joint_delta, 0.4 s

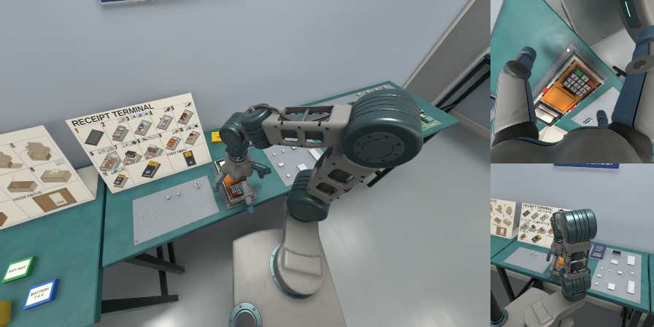R joints 15 -74 -14 135 0 59 -47, 341 161 72, 0 0 -100, -27 96 0, 160, tips 0 -91 158, 124 0 138, 0 91 158, -124 0 138. Torso joints 477. Base. Camera 13 159 636, 59 -4 -81, -6 -100 0

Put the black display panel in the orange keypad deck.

R573531568433498500507492t500506500i499500501m500493501r501500501 B500500500
